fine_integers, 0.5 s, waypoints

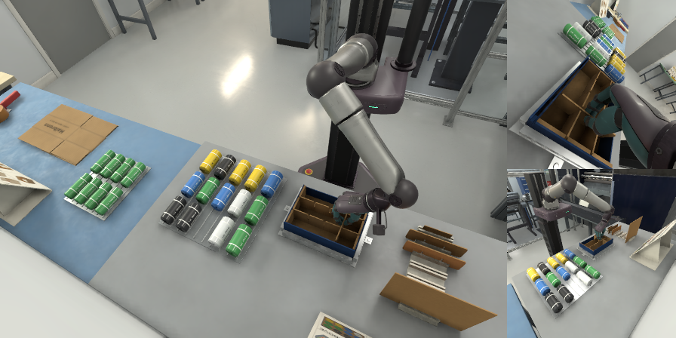R 556 83 61, -2 -4 -100, -4 -100 4, 0, tips 15 38 124, 22 54 125, 7 52 126, -10 43 56, -21 38 54. Base. Camera 1073 85 955, -55 -31 -78, -37 92 -11
55632,8311,6076,31052,-649,-266,0,1546,3821,12403,2224,5363,12491,679,5209,12572,-996,4269,5609,-2070,3777,5417,0,0,0

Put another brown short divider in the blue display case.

55639,8320,6069,31057,-649,-269,1668,1530,3125,12389,2274,6238,12480,686,6343,12476,-987,4047,6201,-2046,3778,5600,-5,16,5
